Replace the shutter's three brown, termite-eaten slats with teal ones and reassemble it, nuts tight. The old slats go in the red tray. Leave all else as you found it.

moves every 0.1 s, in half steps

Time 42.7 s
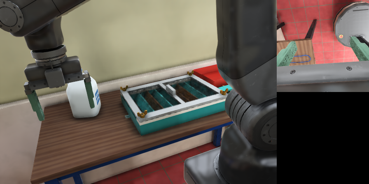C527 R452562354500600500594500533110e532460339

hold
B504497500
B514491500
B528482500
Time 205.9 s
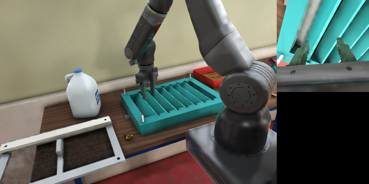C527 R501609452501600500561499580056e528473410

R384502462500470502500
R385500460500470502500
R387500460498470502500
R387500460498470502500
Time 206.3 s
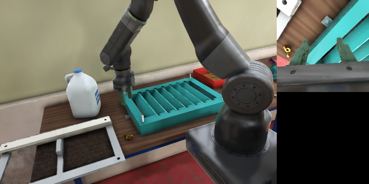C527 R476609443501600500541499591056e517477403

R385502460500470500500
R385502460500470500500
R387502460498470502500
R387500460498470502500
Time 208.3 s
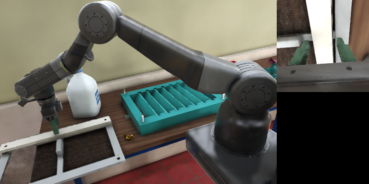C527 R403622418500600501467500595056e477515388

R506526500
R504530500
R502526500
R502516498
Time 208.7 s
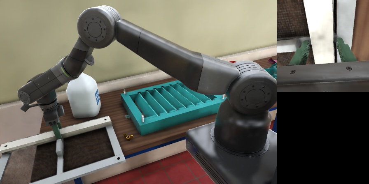C527 R404628418500600500468500595056e475518389

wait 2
R502498500500500500460
R502500500500500500460
R502500500500500500460
hold
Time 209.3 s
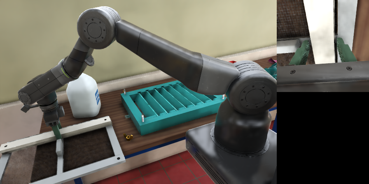C527 R404628418500600500468500595049e475518389

hold
R502498500500500500460
R502498500500500500490
R502498500500500500490
R502498500500500500490
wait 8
R504496500
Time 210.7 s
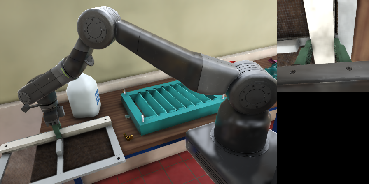C527 R404628418501600500468500595042e475518389

hold
R502498502
hold
R502496500
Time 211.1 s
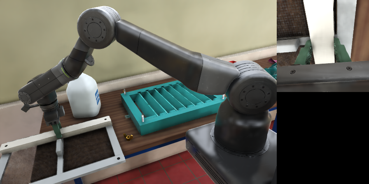C527 R404628418501600500468500595042e475518389

R502472498
R502446498
R504418500
R510408503
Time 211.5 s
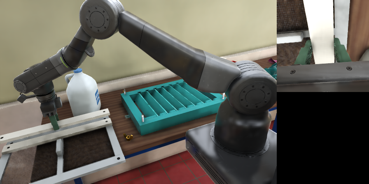C527 R404614418500600501467500595042e478512388

R535428513
R565462523
R592484533
R612494538
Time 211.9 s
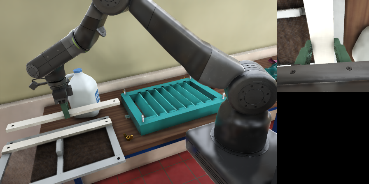C527 R420607424500600500467500595042e488498390

R621498541
R621498541
R621498541
R621500541
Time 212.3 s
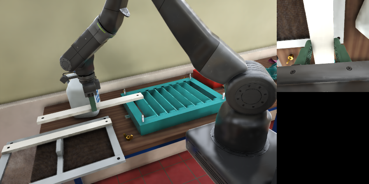C527 R446607433500600500467500595042e501486395

R621500541
R621498543
R621498543
R619498541
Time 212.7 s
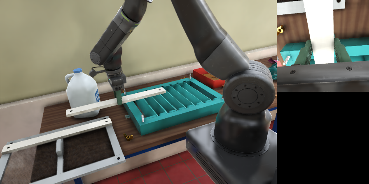C527 R473607442500600500467500595042e514477401

R619500541
R619500541500500500500
R619498543
R619498545
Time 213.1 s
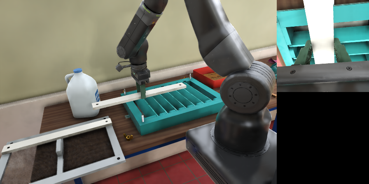C527 R499606451499600500467500594042e526472406

R610500556
R597500573
R573500595
R548500614
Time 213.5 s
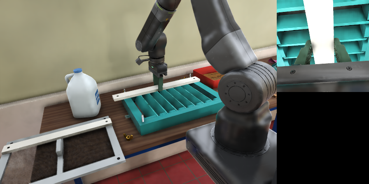C527 R518607469500600500467500594042e536472416

R527500624
R515500627
R510500619
R507502605
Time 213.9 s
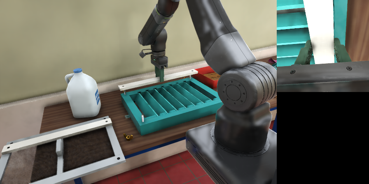C527 R522607495500600500467500594042e538481431

R503512572
R501520538
R501514514
hold
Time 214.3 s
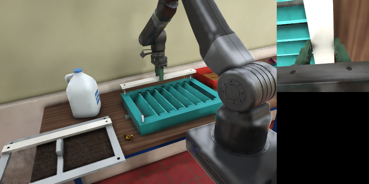C527 R522610503500600500467500595042e537487438

R500500498
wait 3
R498500498
hold
hold
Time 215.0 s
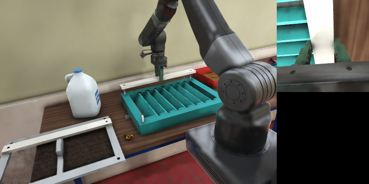C527 R522610503500600500467500595042e537487438

hold
R498504498
R498510498
R498522498
R500534498
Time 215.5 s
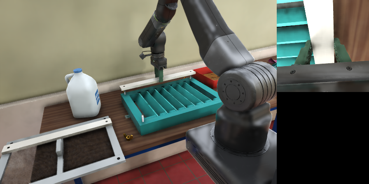C527 R521613503500600500467500595042e536488440

R500538498
R500532498
R500520498
R500510500
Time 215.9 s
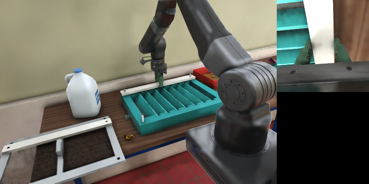C527 R521620503500600500467500595042e534492443

hold
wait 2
R502500498500500500513
hold
hold
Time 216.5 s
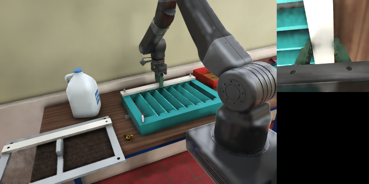C527 R521620503500600500467500595042e534492443

hold
hold
R500500498
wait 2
R500484498
R500466496
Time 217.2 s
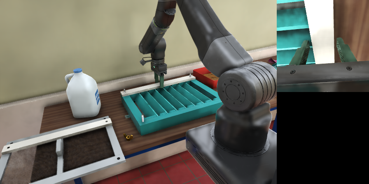C527 R521619503500600500467500595055e534491442

R499450482
R497446462
R495464425
R494488393
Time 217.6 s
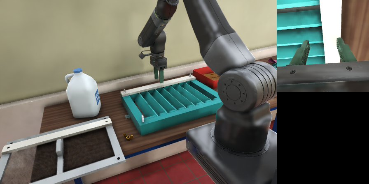C527 R521609494500600500467500595055e536482433

R491498375
R485500373
R469500377
R446502386
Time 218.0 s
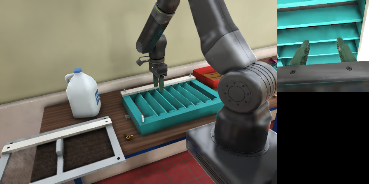C527 R516609467500600501467499595055e534474418

R418502408
R397500428
R384502446
R377502455
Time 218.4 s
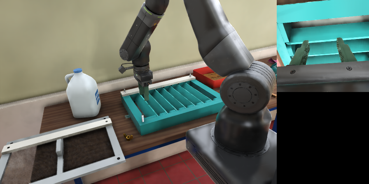C527 R496609450501600501467500595055e524474407

R375502459
R377500459
R377500459
R375502459
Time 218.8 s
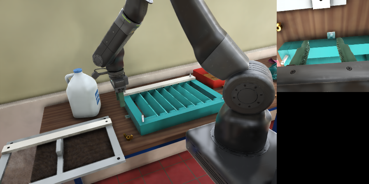C527 R468609441501600500467500595055e512479401

R377502459
R379500459
R379500459
R379502459
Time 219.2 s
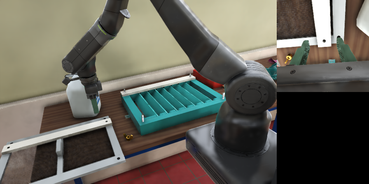C527 R441609431501600500467500595055e499488395

R379502459
R379502457
R385502460
R398510465
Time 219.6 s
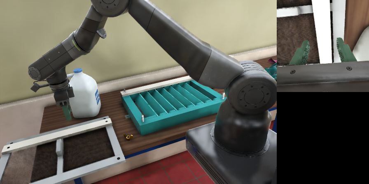C527 R414609422501600500467500595055e485501390

R431536477
R463562487
R486566495
R498554498
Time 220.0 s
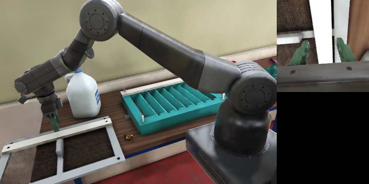C527 R404620419501600500467500595055e477514389

R502530500
hold
hold
hold
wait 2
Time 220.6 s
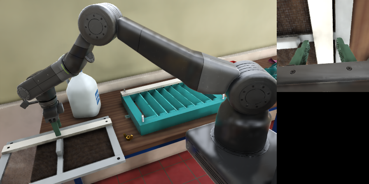C527 R404624419500600500467500595055e476516389

R504498502
hold
hold
R502500500
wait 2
R502514500
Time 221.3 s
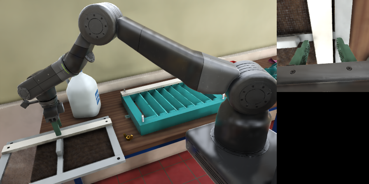C527 R404624419500600500467500595055e476516389

R502528500
R502534500
R502530500
R502518500
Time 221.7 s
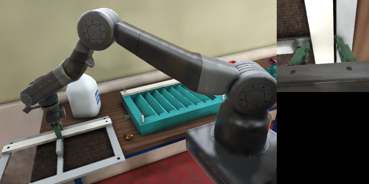C527 R404631419500600500467500595055e475520389

hold
hold
R502500500500502500460
R502498500500502500460
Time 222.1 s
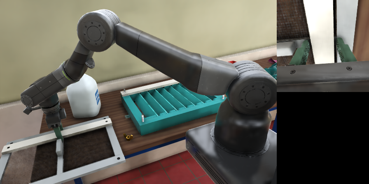C527 R404631419500600500468500595055e474520389

R502498500500500500460
hold
R500500500500500500460
R500500500500500500490
R502500500500500500490
R502500500500500500490
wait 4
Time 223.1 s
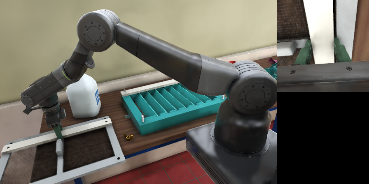C527 R404631419500600500468500595042e474520389

R502476500
R502446500
R502414500
R506400500
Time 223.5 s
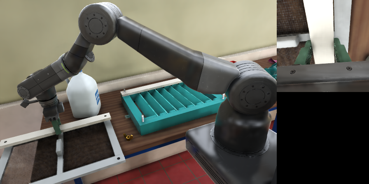C527 R404621419500600500468500595042e477514389

R524414506
R547446511
R579474520
R606490528
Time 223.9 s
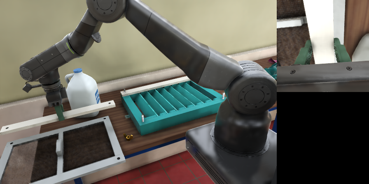C527 R414608422500600500468500595042e486501390

R620498531
R622500531
R622498531
R622498533
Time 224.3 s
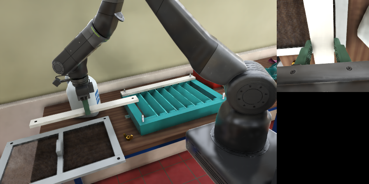C527 R440608429500600500468500595042e499487394

R620498533
R620498531
R622500527
R623500523500498500500
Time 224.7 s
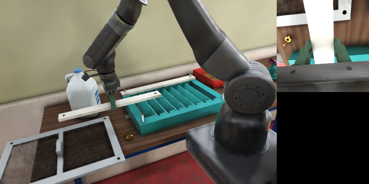C527 R467608435500600500468500595042e512478398

R623498517
R626498511
R624500503
R624500499
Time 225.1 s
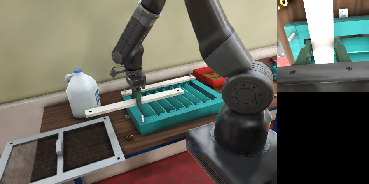C527 R494608438499600500467500594042e525471400

R625500497
R625500497
R625498497
R623498497
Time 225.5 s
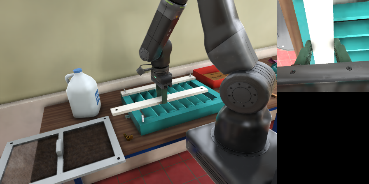C527 R521607437499600500467500594042e538465401

R615500496
R600504497
R568512499
R536522501
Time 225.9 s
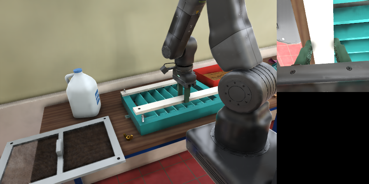C527 R543608436499600500467500594042e547464404

R514518501
hold
hold
hold
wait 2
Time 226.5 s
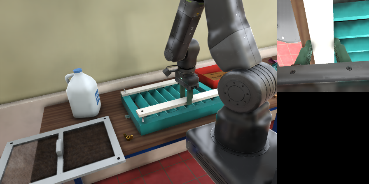C527 R544611436500600500467500594042e546465406

R498502500
hold
hold
hold
R500502498
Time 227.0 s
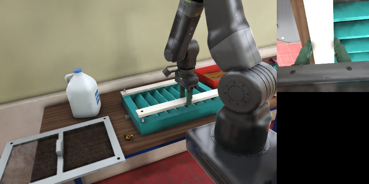C527 R544611436500600500467500594042e546465407

R500506498
R500520500
R500532500
R500538498
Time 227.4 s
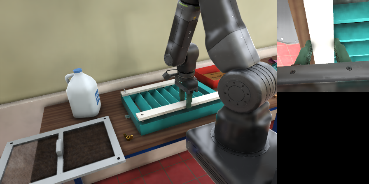C527 R544616436500600500467500594042e542468411

R500534498
R500522500
R500510500
hold
